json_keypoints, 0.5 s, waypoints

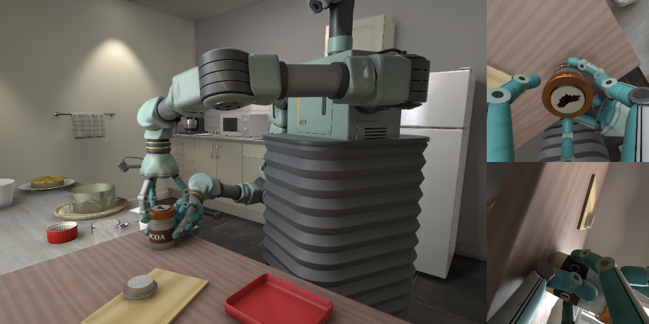R 473 -74 25, 50 79 -34, 45 9 89, 57, tips 0 27 102, 9 8 148, -60 36 147. L 502 -85 100, 0 0 -100, 26 -97 0, 87, tips 0 51 146, 45 -26 147, -44 -26 147. Base. Camera 578 672 341, -37 -92 -16, -93 37 0
{"right": {"points": [412.5, -168.7, 66.0, 455.5, -77.2, -9.3, 490.4, -69.9, 59.0], "thumb": [0.0, 26.9, 102.2], "index": [9.4, 8.2, 148.2], "middle": [-60.5, 35.5, 146.8]}, "left": {"points": [501.7, -85.4, 219.8, 516.0, -136.9, 99.9, 488.1, -33.9, 99.8], "thumb": [0.0, 51.4, 146.1], "index": [44.6, -26.0, 146.7], "middle": [-44.2, -25.8, 146.6]}, "base": [0.0, 0.0, 0.000]}

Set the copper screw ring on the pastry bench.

{"right": {"points": [411.1, -167.8, 66.8, 458.2, -76.1, -2.1, 486.8, -70.6, 52.8], "thumb": [0.0, 26.5, 104.7], "index": [0.9, 9.2, 144.7], "middle": [-50.2, 29.0, 148.5]}, "left": {"points": [501.9, -85.4, 219.3, 460.6, -120.0, 99.3, 543.5, -51.2, 99.3], "thumb": [0.0, 51.8, 146.1], "index": [44.9, -26.2, 146.7], "middle": [-45.2, -25.6, 146.6]}, "base": [-0.1, -0.1, 0.000]}
